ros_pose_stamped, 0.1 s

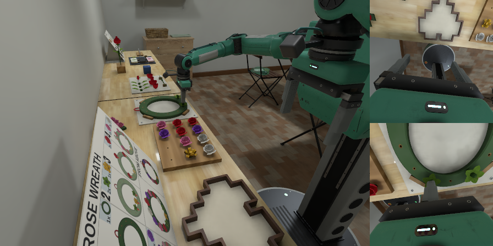R 498 -513 65, 1 0 -100, 7 -100 0, 0. L 409 199 326, 0 0 -100, 0 -100 0, 110. Camera 715 477 520, -19 -84 -51, -98 22 1
right_pose: {position: {x: 0.4975, y: -0.5130, z: 0.0649}, orientation: {x: 0.999, y: 0.033, z: 0.003, w: 0.000}}
right_gripper: {position: 0.0000}
left_pose: {position: {x: 0.4091, y: 0.1985, z: 0.3261}, orientation: {x: -1.000, y: 0.000, z: 0.001, w: 0.001}}
left_gripper: {position: 0.1100}

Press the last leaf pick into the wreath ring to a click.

right_pose: {position: {x: 0.4965, y: -0.5128, z: 0.0528}, orientation: {x: 0.999, y: 0.034, z: 0.003, w: 0.001}}
left_pose: {position: {x: 0.4089, y: 0.1989, z: 0.3261}, orientation: {x: -1.000, y: 0.000, z: 0.001, w: 0.000}}
